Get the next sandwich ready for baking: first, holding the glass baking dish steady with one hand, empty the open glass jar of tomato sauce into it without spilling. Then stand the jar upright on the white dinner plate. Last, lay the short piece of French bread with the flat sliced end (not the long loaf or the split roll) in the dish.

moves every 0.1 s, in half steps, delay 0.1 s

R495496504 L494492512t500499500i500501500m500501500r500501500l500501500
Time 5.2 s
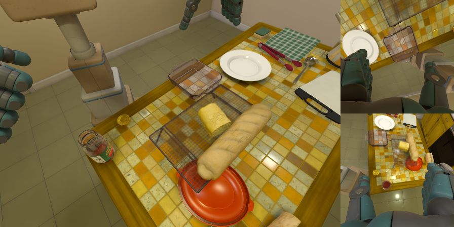C554 R435537298562575523552482417156t500404681i543593684m514593684r486593684l457593684e351528342 L534564403500600500405500469157t500597680i543407683m514407683r486407683l457407683e517473481

R496500501499500498500t500506500i500494500m500494500r500494500l500494500 L496494514t500494500i500506500m500506500r500506500l500506500
R493508498497498497500t500511500i500489500m500489500r500489500l500489500 L497496515498498501500t500488500i500512500m500512500r500512500l500512500
R488522492493494495500t500511500i500489500m500489500r500489500l500489500 L500502516497498503500t500488500i500512500m500512500r500512500l500512500
R480538485488490492500t500510499i500489500m500489500r500489500l500489500 L501506514497496505500t500490500i500511500m500511500r500511500l500511500
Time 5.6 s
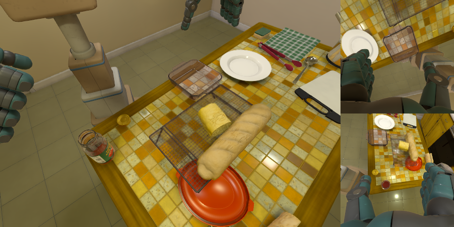C554 R435539297563574523553480418149t500411682i543585684m514585684r486585684l457585684e351528343 L535565403499600500405499469149t500589681i543415684m514415684r486415684l457415684e517473481

R477554478483488488500t500509499i500489500m500489500r500489500l500489500 L507514518495494507500t500490499i500511500m500511500r500511500l500511500
R473568473480484485500t500510499i500489499m500489499r500489499l500489499 L511520520495494507500t500490500i500511500m500511500r500511500l500511500
R469578471476484483500t500510499i500490499m500490499r500490499l500490499 L516526520495492509500t500490500i500511500m500511500r500511500l500511500
R466582471475484482500t500510500i500489500m500489500r500489500l500489500 L519532521492488512500t500490500i500511500m500511500r500511500l500511500
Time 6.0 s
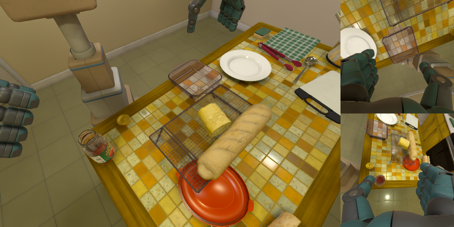C554 R430552292567571520559465427124t500422681i543572684m514572684r486572684l457572684e346535344 L537570404493600496407493465124t500578681i543428684m514428684r486428684l457428684e518477483

R466582474473484483500t500511500i500488500m500488500r500488500l500488500 L524540524490486513500t500490500i500511500m500511500r500511500l500511500
R466582474472486484500t500511500i500488500m500488500r500488500l500488500 L527548524489486514500t500490500i500511500m500511500r500511500l500511500
R466584476472486484500t500511500i500488500m500488500r500488500l500488500 L526556525490484516500t500490500i500511500m500511500r500511500l500511500
R464582478470488485500t500511500i500488500m500488500r500488500l500488500 L525564528490484516500t500490500i500511500m500511500r500511500l500511500
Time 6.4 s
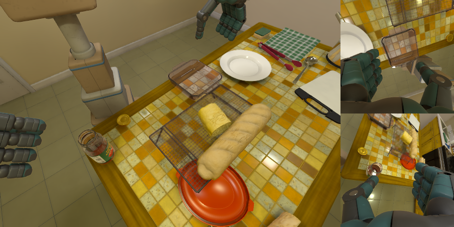C554 R424571285574565515561444444100t500433681i543559683m514559683r486559683l457559683e338544348 L544580408483598488412479457101t500568681i543441684m514441684r486441684l457441684e518490488

R464580481470488485500t500511500i500488500m500488500r500488500l500488500 L518568529490484516500t500490500i500511500m500511500r500511500l500511500
R462582482470490485500t500511500i500488500m500488500r500488500l500488500 L512572531493484516500t500490500i500512500m500512500r500512500l500512500
R462580485469492487500t500511500i500488500m500488500r500488500l500488500 L507568531494484515500t500490500i500512500m500512500r500512500l500512500
R463580486467492488500t500511500i500488500m500488500r500488500l500488500 L501562527493486513500t500490500i500512500m500512500r500512500l500512500
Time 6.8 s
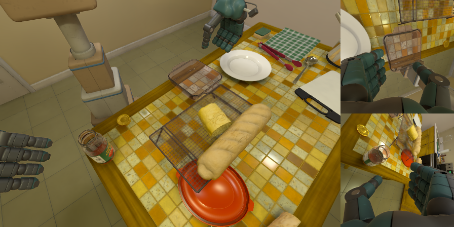C554 R417589281580559508558427463075t500444681i543545684m514545684r486545684l457545684e332550351 L548596413472593479422465449078t500558681i543454684m514454684r486454684l457454684e516509491

R463576489467492488500t500512500i500488500m500488500r500488500l500488500 L499552524493488511500t500489500i500513500m500513500r500513500l500513500
R464574493467494488500t500512500i500488500m500488500r500488500l500488500 L499544521495490509500t500489499i500513499m500513499r500513499l500513499
R466566496470498491500t500512500i500495500m500495500r500495500l500495500 L499534518497492505500t500488499i500506499m500506499r500506499l500506499
R472556497475498495500t500512500i500495500m500495500r500495500l500495500 L499526514498492504500t500488500i500506500m500506500r500506500l500506500
